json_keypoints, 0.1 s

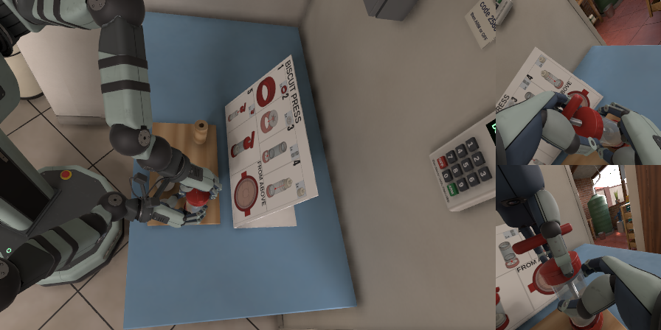R 572 85 92, 41 85 -34, 90 -44 0, 47, tips 13 10 104, 20 69 105, 6 69 106, -8 36 46. L 575 86 147, 1 0 -100, -93 -38 -1, 55, tips 12 -6 104, 18 -73 105, 3 -73 105, -11 -68 103. Base. Camera 650 -200 917, 1 48 -88, 91 35 20
{"right": {"points": [522.2, -15.9, 132.1, 541.9, 100.3, 91.7, 601.9, 70.7, 91.5], "thumb": [13.3, 9.5, 104.5], "index": [20.1, 68.9, 105.4], "middle": [5.9, 69.1, 105.7], "ring": [-8.2, 36.3, 46.3]}, "left": {"points": [573.7, 85.5, 267.3, 540.0, 71.6, 147.0, 609.1, 99.9, 147.6], "thumb": [12.3, -5.8, 104.4], "index": [17.8, -72.8, 105.2], "middle": [3.0, -73.5, 105.3], "ring": [-10.8, -68.1, 102.6]}, "base": [0.0, 0.0, 0.000]}

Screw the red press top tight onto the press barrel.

{"right": {"points": [522.5, -16.0, 131.2, 549.1, 96.8, 90.6, 595.7, 73.8, 90.5], "thumb": [15.2, 45.5, 94.5], "index": [18.1, 50.5, 102.2], "middle": [4.9, 51.1, 101.7]}, "left": {"points": [573.5, 84.5, 263.6, 544.8, 77.8, 143.6, 602.5, 91.6, 143.6], "thumb": [13.2, -18.8, 103.4], "index": [17.0, -68.0, 105.2], "middle": [3.2, -69.8, 104.6], "ring": [-10.7, -66.1, 101.6]}, "base": [0.0, 0.2, 0.000]}
